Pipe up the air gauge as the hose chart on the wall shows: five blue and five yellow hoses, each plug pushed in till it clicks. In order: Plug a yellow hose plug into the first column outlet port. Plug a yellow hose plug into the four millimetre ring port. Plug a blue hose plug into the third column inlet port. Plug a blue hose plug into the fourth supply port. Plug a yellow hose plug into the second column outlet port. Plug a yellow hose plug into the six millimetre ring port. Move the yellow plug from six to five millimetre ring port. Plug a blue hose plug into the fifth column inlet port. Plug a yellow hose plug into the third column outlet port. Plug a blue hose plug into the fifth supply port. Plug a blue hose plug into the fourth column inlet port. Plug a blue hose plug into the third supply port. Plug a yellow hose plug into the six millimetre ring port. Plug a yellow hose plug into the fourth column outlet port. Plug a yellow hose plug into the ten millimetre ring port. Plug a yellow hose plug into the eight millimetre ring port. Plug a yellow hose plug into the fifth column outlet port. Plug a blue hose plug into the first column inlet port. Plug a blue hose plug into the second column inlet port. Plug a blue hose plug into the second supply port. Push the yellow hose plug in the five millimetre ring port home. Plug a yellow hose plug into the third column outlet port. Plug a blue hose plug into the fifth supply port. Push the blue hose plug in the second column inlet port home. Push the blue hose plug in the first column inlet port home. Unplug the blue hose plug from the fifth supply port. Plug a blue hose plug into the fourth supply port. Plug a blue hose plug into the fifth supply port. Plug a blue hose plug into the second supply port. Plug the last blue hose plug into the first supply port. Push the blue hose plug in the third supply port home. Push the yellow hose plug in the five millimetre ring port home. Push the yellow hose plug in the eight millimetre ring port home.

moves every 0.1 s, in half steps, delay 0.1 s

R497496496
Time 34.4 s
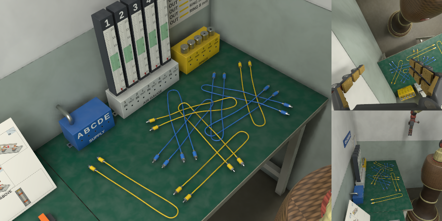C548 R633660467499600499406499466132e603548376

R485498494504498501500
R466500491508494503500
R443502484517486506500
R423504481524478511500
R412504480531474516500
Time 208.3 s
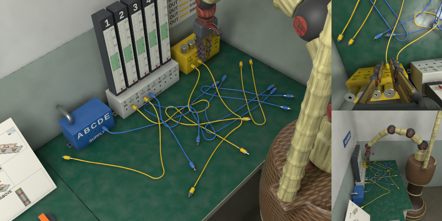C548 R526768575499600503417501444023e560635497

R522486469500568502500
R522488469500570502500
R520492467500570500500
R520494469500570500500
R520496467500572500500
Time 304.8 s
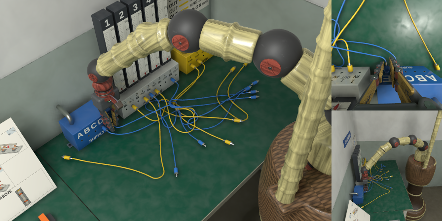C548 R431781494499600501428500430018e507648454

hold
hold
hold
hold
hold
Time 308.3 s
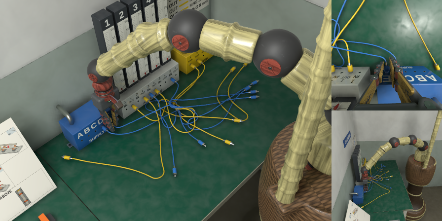C548 R431781494499600501428500430018e507648454

hold
hold
hold
hold
hold
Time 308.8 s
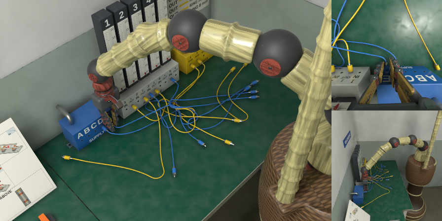C548 R431781494499600501428500430018e507648454

hold
hold
hold
hold
hold
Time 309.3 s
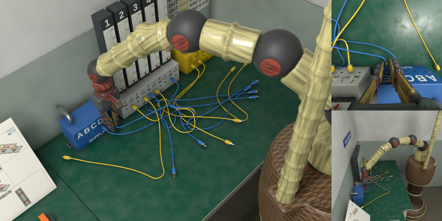C548 R431781494499600501428500430018e507648454

hold
hold
hold
hold
hold
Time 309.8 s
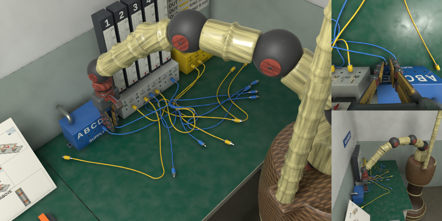C548 R431781494499600501428500430018e507648454

hold
hold
hold
hold
hold
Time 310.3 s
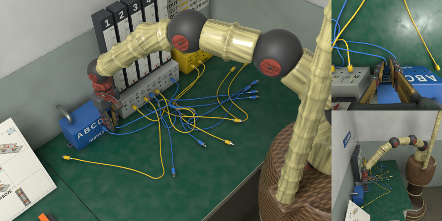C548 R431781494499600501428500430018e507648454

hold
hold
hold
hold
hold
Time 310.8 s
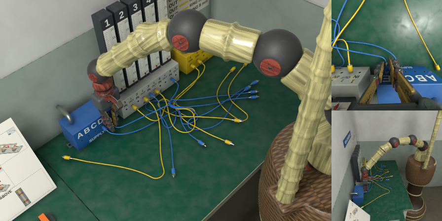C548 R431781494499600501428500430018e507648454

hold
hold
hold
hold
hold
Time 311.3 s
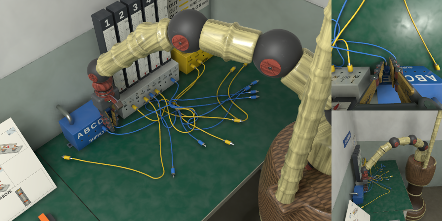C548 R431781494499600501428500430018e507648454

hold
hold
hold
hold
hold
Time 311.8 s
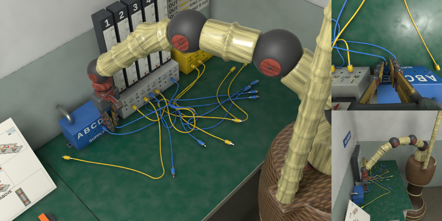C548 R431781494499600501428500430018e507648454

hold
hold
hold
hold
hold
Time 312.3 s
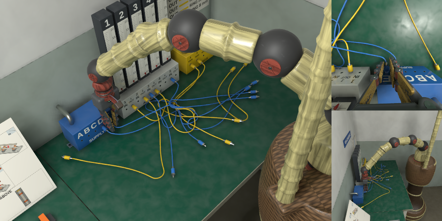C548 R431781494499600501428500430018e507648454

hold
hold
hold
hold
hold
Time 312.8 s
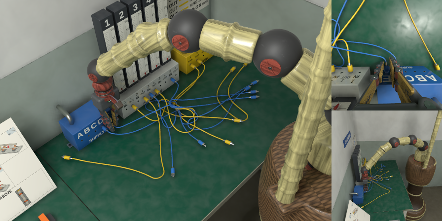C548 R431781494499600501428500430018e507648454

hold
hold
hold
hold
hold
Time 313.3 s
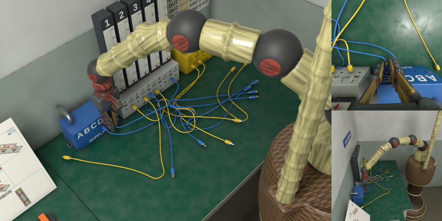C548 R431781494499600501428500430018e507648454

hold
hold
hold
hold
hold
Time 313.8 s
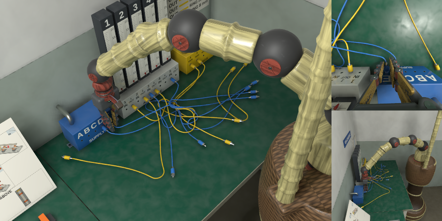C548 R431781494499600501428500430018e507648454

hold
hold
hold
hold
hold
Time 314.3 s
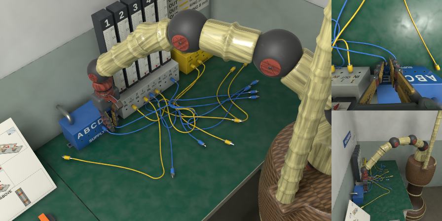C548 R431781494499600501428500430018e507648454

hold
hold
hold
hold
hold
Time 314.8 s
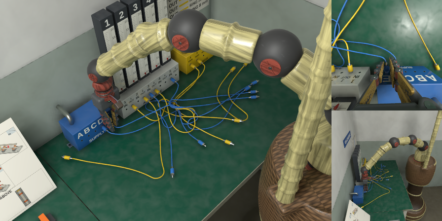C548 R431781494499600501428500430018e507648454

hold
hold
hold
hold
hold
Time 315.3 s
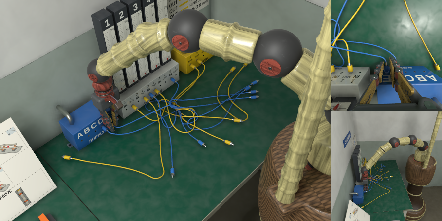C548 R431781494499600501428500430018e507648454

hold
hold
hold
hold
hold
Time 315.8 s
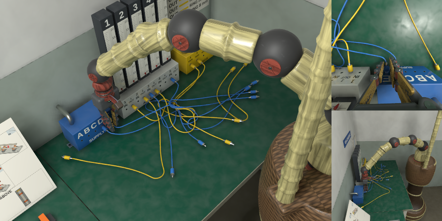C548 R431781494499600501428500430018e507648454

hold
hold
hold
hold
hold
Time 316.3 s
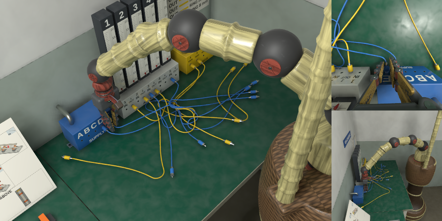C548 R431781494499600501428500430018e507648454

hold
hold
hold
hold
hold
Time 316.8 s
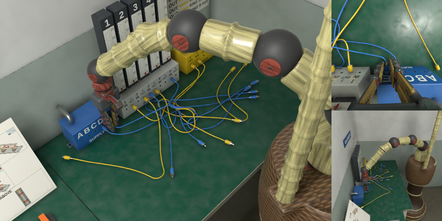C548 R431781494499600501428500430018e507648454

hold
hold
hold
hold
hold
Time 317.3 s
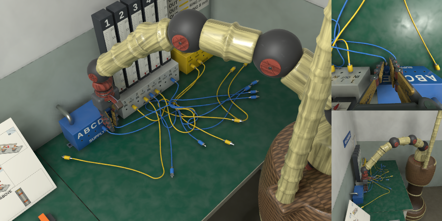C548 R431781494499600501428500430018e507648454

hold
hold
hold
hold
hold
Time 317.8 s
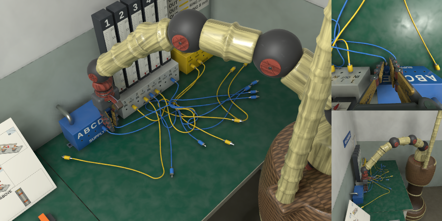C548 R431781494499600501428500430018e507648454

hold
hold
hold
hold
hold
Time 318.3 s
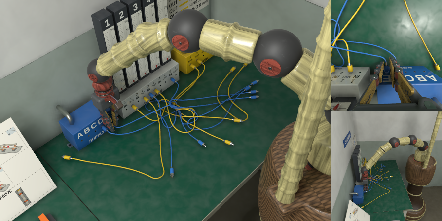C548 R431781494499600501428500430018e507648454

hold
hold
hold
hold
hold
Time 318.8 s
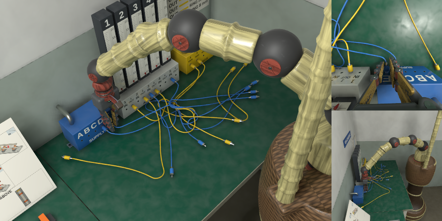C548 R431781494499600501428500430018e507648454

hold
hold
hold
hold
hold
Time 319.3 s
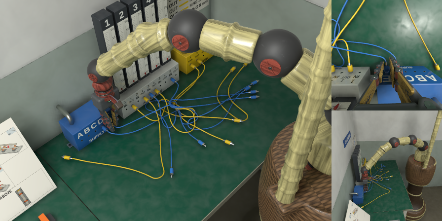C548 R431781494499600501428500430018e507648454

hold
hold
hold
R506470497
R512446496500498500514
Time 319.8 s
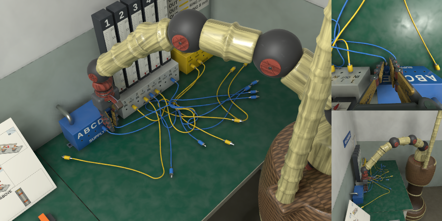C548 R431781494499600501428500430018e507648454

R523434493500488500500
R541444488500478500500
R555458486500462500500
R567472485500446500500
R570486482500438500500
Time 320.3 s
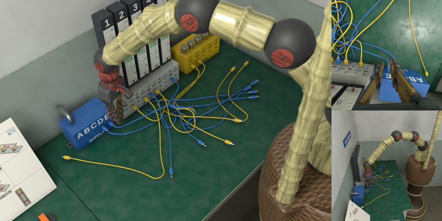C548 R440767491498600501446500416022e513632452

R568490482502436500500
R566494483502434498500
R564494483500434498500
R562496483500434498500
R560496483500432500500
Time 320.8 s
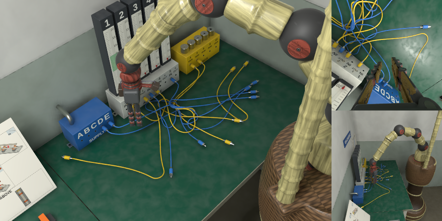C548 R458766487497600500504500400032e521620450

R560496483500430500500
R561496485500432500500
R559496486500432498500
R558498484500430498500
R558498484500430500500
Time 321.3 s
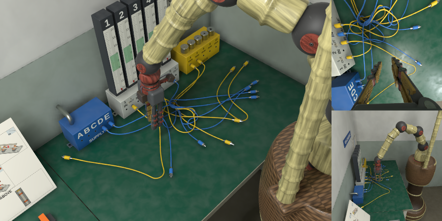C548 R473766483497600499563500423032e529613450

R558496484500432500500
R560496483500432498500
R561496485500432498500
R562498483498432498500
R562496483498432500500
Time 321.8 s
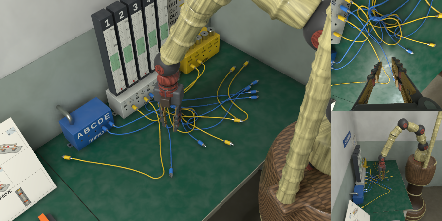C548 R489766478499600497597500477032e535608449

R564496483500434500500
R566498483500434500500
R570502482500436498500
R570508482500440498500
R562516483500452498500
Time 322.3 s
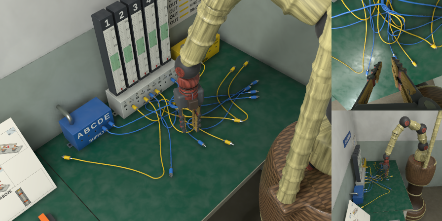C548 R507767474501600496593501537032e542604448

R551526487500466498500
R531534492500480500500
R515538494
R508524497
hold
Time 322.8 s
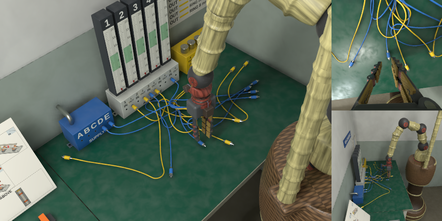C548 R516776471502600496582501557032e543608451

hold
hold
hold
hold
hold
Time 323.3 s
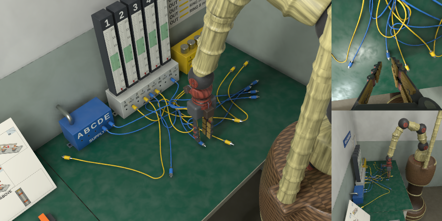C548 R516776471502600496582501557032e542608451

hold
hold
hold
hold
hold
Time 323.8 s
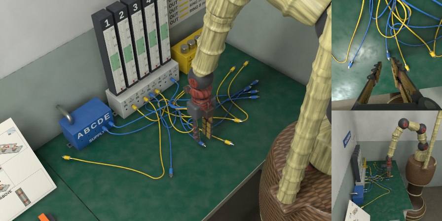C548 R516776471502600496582500557032e542608451

hold
hold
hold
hold
hold
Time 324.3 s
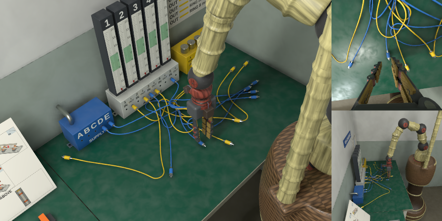C548 R516776471502600496582500557032e542608451

hold
hold
hold
R497514510500498500494
R493532521500494498500
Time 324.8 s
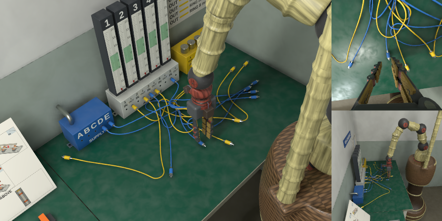C548 R516776471502600496582500557032e542608451

R491548525500492498500
R491552523500492500500
R496546513
R501532504
R504514497
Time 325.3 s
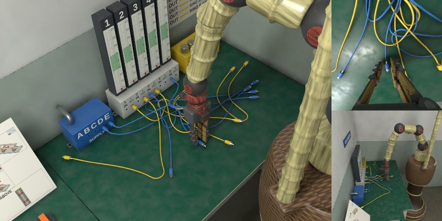C548 R513789477504600495579500561026e537620458

R504502497
hold
R502498500500500500474
hold
hold
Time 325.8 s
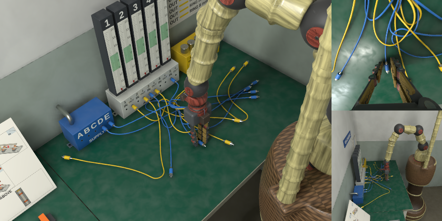C548 R513790477504600496579500561026e536622459

hold
hold
R502498498
hold
hold
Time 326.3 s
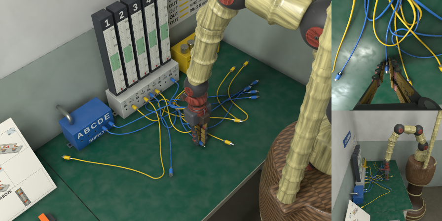C548 R513791477504600496579500561013e536622459

hold
hold
hold
hold
hold
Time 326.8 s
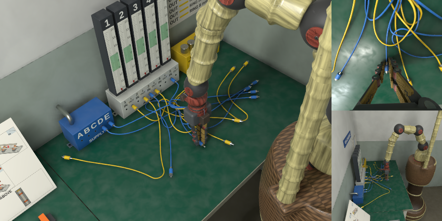C548 R513791477503600496579500561012e536622459

hold
hold
R506494497
R517478492
R532458485
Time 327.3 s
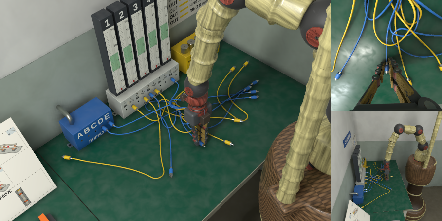C548 R514790477504600496579500561012e536622459

R553448474
R564448469500502500500
R546442479500512498500
R514436498498524498500
R487442520498540498500
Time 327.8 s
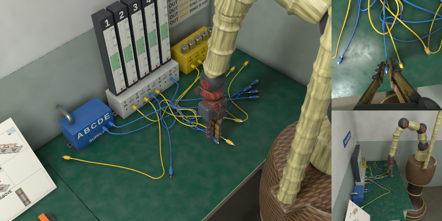C548 R525776471503600496583500556012e546608454

R471454540500554498500
R467470551500564500500
R467482555500566500500
R469490555500568500500
R471494553502568502500
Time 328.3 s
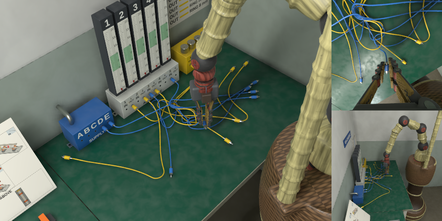C548 R517768483501600494600499505012e549603455

R473494550502568502500
R474496548502568502500
R474496548502570502500
R472496548502570502500
R474496548500570500500
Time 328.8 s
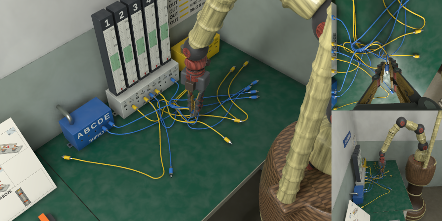C548 R510767497497600496582500443012e548607461

R474496548500570500500
R474496546502570502500
R474496546502570502500
R474496548500570502500
R474496548500568500500
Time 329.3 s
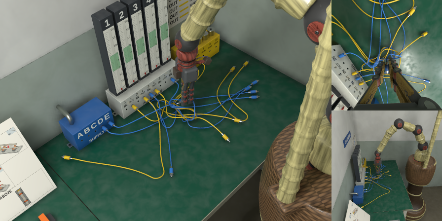C548 R502767510496600498530500405012e545611466

R473496550502568502500
R471498553502568502500
R471502553500568502500
R469504553500568500500
R469514553500564500500
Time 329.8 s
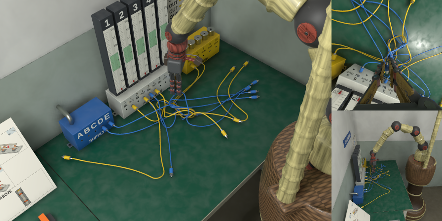C548 R494768525496600501467500406012e542618472

R469524551502560502500
R474536542502550502500
R478540533502536502500
R485540520502520502500
R490532512
